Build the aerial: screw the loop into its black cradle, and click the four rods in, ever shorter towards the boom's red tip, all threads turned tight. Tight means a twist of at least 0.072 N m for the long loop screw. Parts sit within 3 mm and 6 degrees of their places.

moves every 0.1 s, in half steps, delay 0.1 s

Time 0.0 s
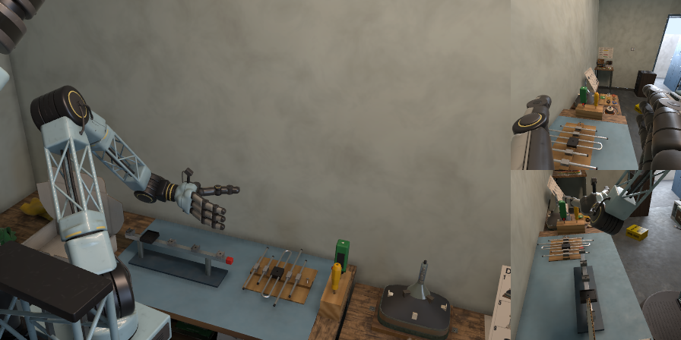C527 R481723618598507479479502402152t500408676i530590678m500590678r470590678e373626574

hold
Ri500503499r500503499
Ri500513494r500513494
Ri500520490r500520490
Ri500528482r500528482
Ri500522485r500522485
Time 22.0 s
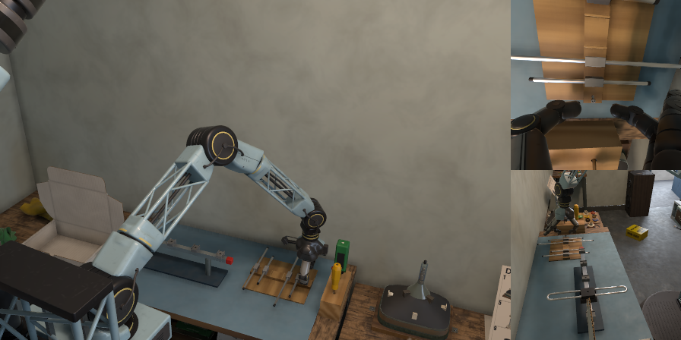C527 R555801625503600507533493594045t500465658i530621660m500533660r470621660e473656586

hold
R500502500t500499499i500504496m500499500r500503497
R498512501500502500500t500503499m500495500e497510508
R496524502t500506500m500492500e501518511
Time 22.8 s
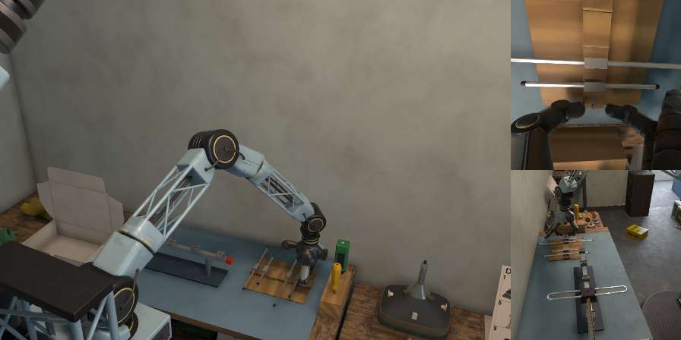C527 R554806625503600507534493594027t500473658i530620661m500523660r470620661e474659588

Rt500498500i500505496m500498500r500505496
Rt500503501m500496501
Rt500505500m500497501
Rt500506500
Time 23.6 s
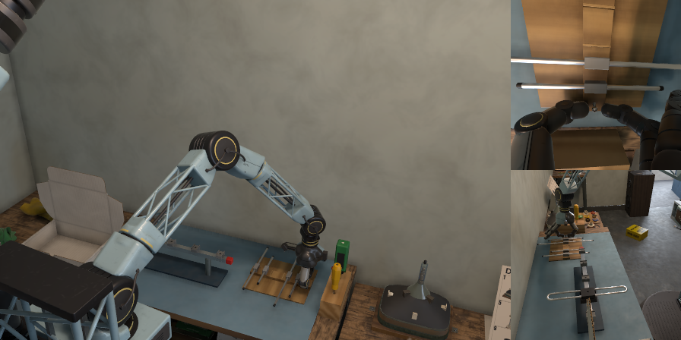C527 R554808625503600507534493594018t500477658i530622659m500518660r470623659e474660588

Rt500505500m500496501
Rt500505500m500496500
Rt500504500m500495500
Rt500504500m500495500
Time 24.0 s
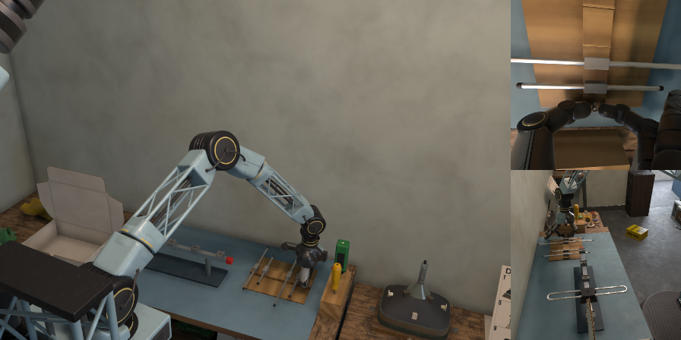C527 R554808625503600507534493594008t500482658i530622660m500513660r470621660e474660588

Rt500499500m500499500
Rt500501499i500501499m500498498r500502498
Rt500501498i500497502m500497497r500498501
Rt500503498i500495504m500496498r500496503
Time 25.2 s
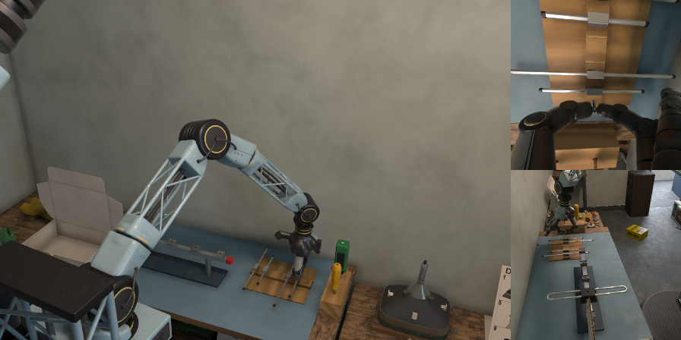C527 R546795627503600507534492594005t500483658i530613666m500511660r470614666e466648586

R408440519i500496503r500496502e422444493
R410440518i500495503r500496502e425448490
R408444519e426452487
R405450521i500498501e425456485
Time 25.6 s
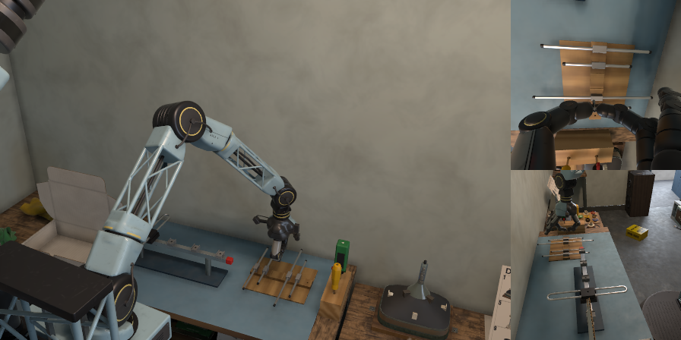C527 R526782631503600507534492594005t500483658i530609669m500511660r470607670e448635584

R401460522i500498501r500499501e427462486
R397468522e428466488
R394478522e431472489
R394484522e433478488
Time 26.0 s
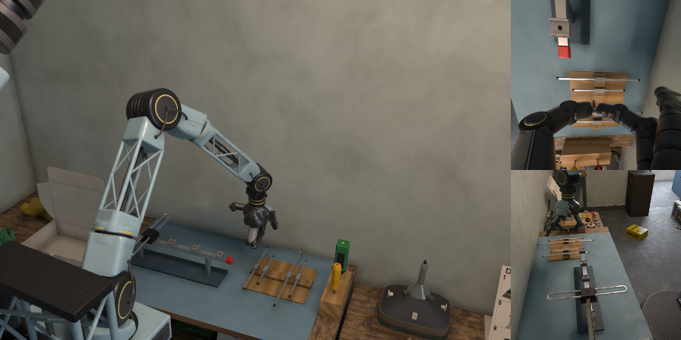C527 R502772636503600507534492594005t500483658i530606671m500511660r470606671e428625580

R394492522e435484491
R394496522e435488493
R392500523e437490492
R392500523e439492491
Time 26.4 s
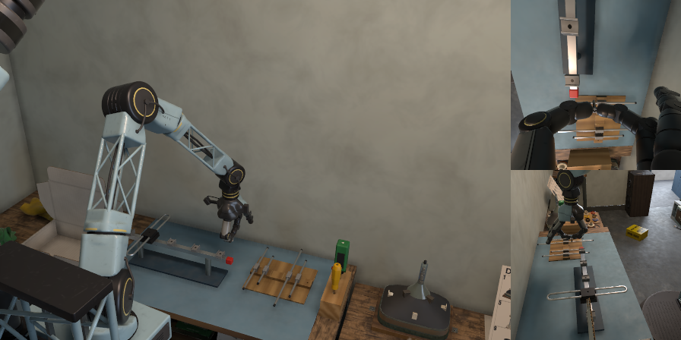C527 R481770640503600507534492594005t500483658i530605671m500511660r470605671e417622578

R392500523499500503500e439492491
R392500523e439496491
R392500523
R391500521
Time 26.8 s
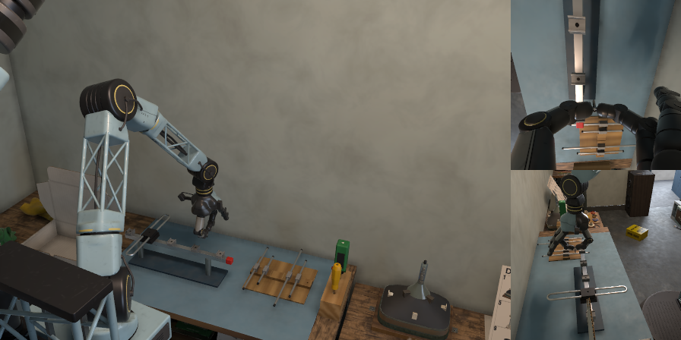C527 R458770645503600507534493594005t500483658i530605671m500511660r470605671e404620576

R394500522
R394500522
R392500523e438504489
R392500523e436508490
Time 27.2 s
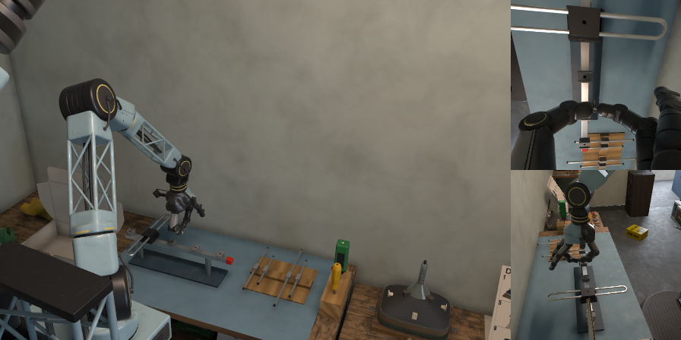C527 R431770650503600506534493594005t500483658i530605671m500511660r470605671e387621573

R394500522e441508490
R402502520e447508489
R424508515
R453516509
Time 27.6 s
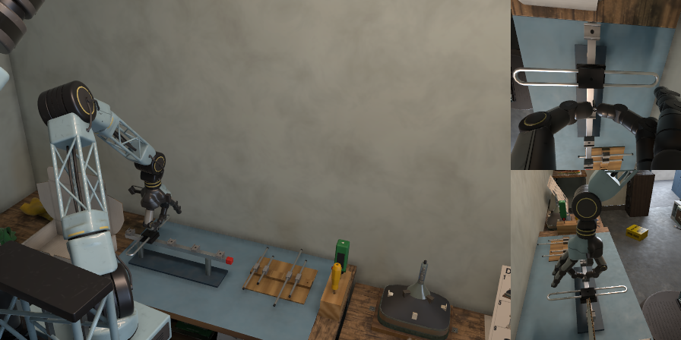C527 R409771655503600506534493594005t500483658i530605671m500511660r470605671e376623572

R480514506
hold
hold
hold
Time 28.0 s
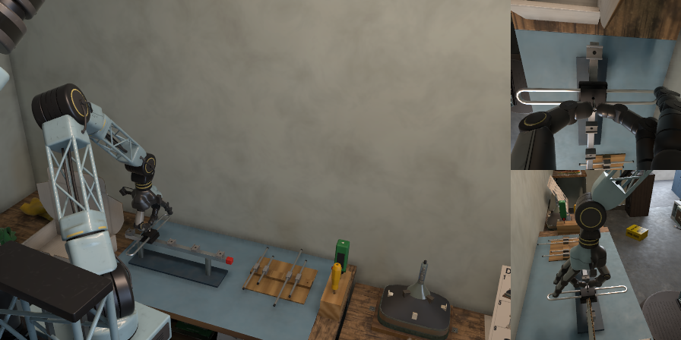C527 R405773655503600506534493594005t500483658i530605671m500511660r470605671e375624572

R497502499
R493504499500498500500
R497506499
R502506499
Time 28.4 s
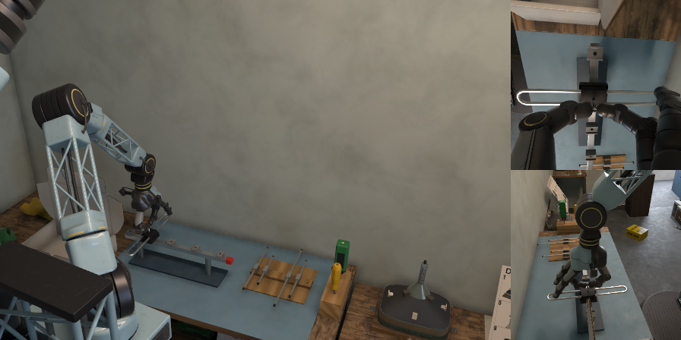C527 R404773655502600506533493594005t500483658i530605671m500511660r470605671e374624572

R502506499
R500506500
hold
hold
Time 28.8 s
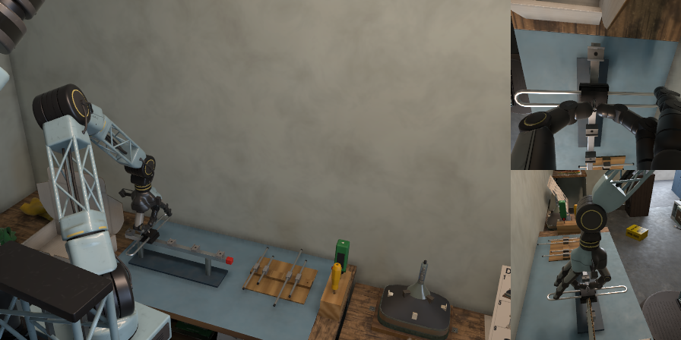C527 R404775655502600506533493594005t500483658i530605671m500511660r470605671e375625573

hold
R500508500
R500516500
R500518500
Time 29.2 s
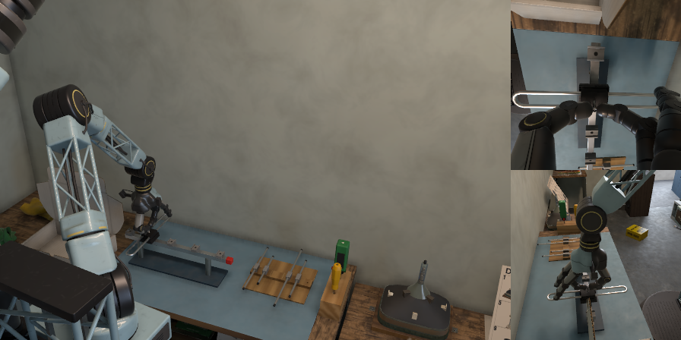C527 R404776655502600506533493594005t500483658i530605671m500511660r470605671e375625574

R502514499
R502508499
hold
hold
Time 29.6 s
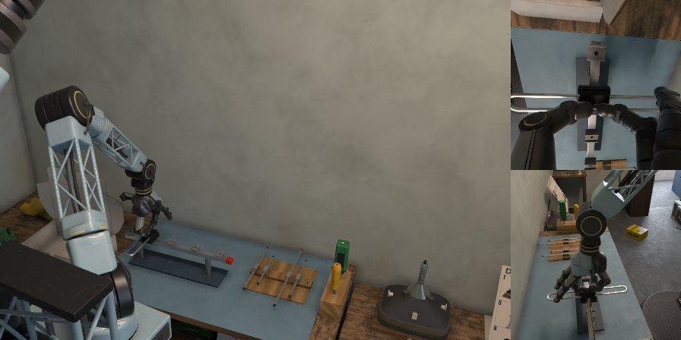C527 R404779655502600506533493594005t500483658i530605671m500511660r470605671e375627575

hold
R500500500499500498500t500501500m500498499
Rt500501500m500499500
Rt500499500m500501500
R500496500
R502490499t500498500m500501500
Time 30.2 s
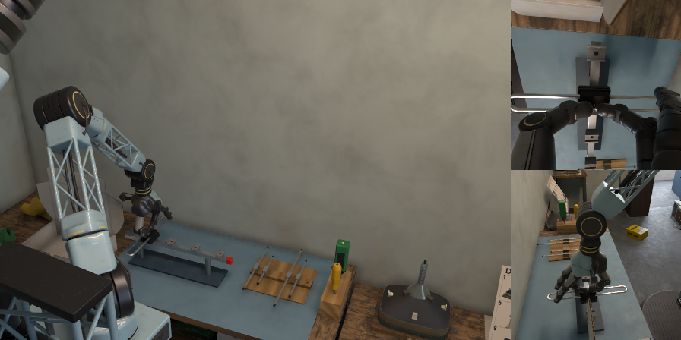C527 R404779655503600506533493594006t500483658i530605671m500512660r470605671e374627575

R504482498503500501500m500501500
R525476491515494499500t500494500i500501499m500506500r500501499
R549472486527488495500t500492500i500510494m500510500r500510494
R577474478523486492500t500489501i500514490m500512500r500514490
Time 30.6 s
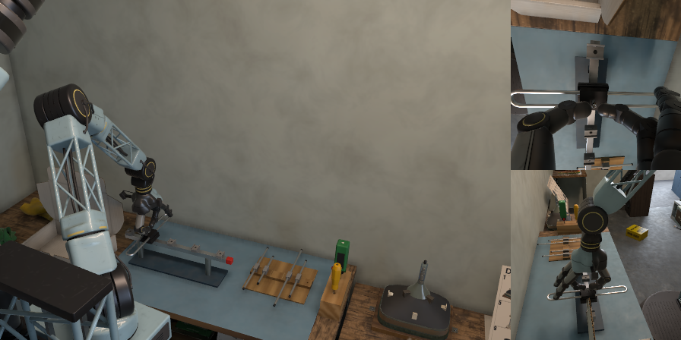C527 R406776655503599511531489594010t500480658i530605671m500514660r470605671e377623572

R593478476515484490500t500489500i500514490m500512500r500514490e558466477
R600482479505482488500t500488501i500510492m500512500r500506495e547478487
R599482478499482485500t500488505m500512503r500505496e542486494
R601482477496480484500t500492504i500503497m500509504r500505495e538490496
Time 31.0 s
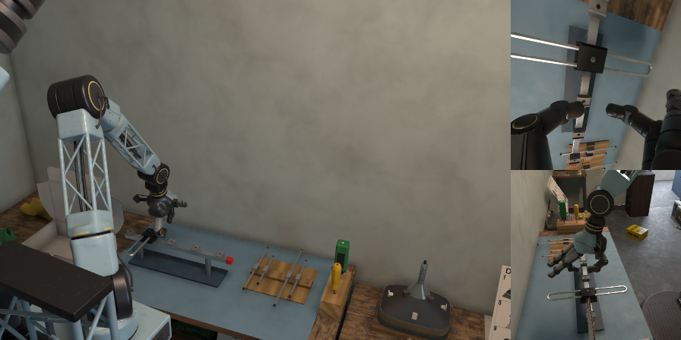C527 R425770651508597524518475595036t500469658i530621660m500528660r470619662e389615566

R602482478494478485500t500496502i500502498r500504496
R602482478494476485500r500503497
R602482478495476482500r500505496
R599482478496476484500
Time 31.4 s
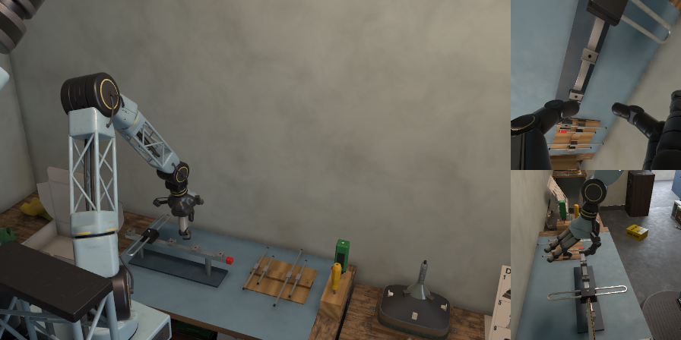C527 R447767646514596522499478597052t500461662i530624657m500537664r470620661e399612565

R597482479496476484500
R602482478496476484500t500499500r500501499
R602482478495476487500
R602482478496476488500e555494489
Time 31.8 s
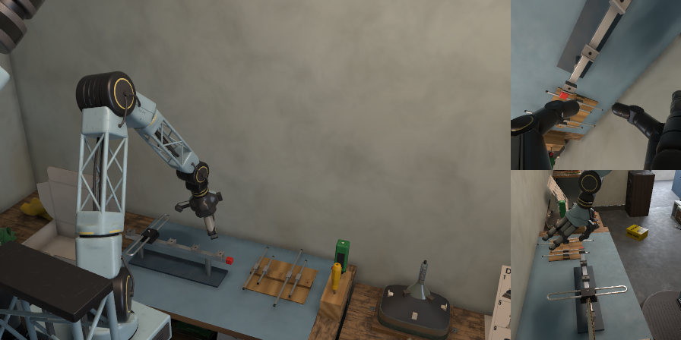C527 R469763641521595523478482596052t500461662i530625657m500537664r470625657e410610563

R601482477498476488500e555494485
R594484478498476488500e554494483
R588484479499476489500e558494481
R585484481500478491500
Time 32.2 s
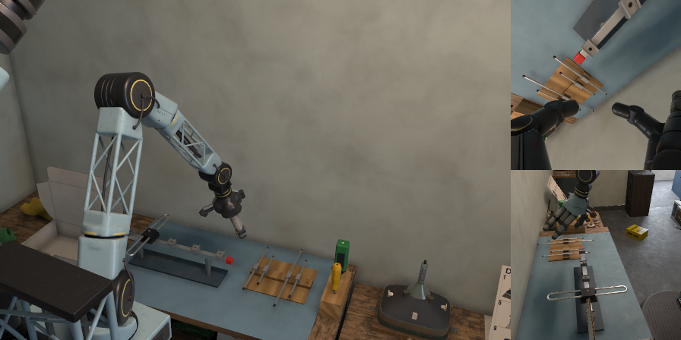C527 R493759636525593526456487589053t500460662i530625657m500537664r470625657e426609559

R578484482501482493500
R575486483501482493500
R570488484501482493500
R569490484502482495500
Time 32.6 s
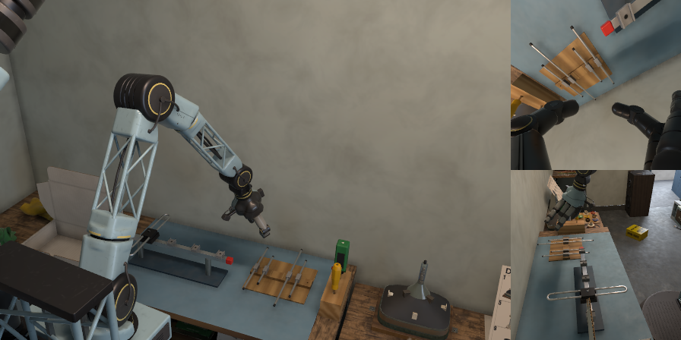C527 R510756633526592529443490581053t500460662i530625657m500537664r470625657e439608553

R567490485503484494500
R564492485503484494500
R561494484502484495500
R562494485503484496500
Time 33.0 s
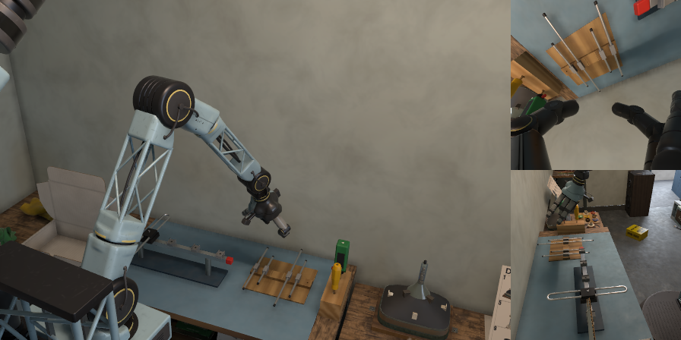C527 R524754630526590534432492573053t500460662i530625657m500537664r470625657e452609546

R562494485504484495500
R561496484504484495500
R561496486504484495500
R561498486504484495500
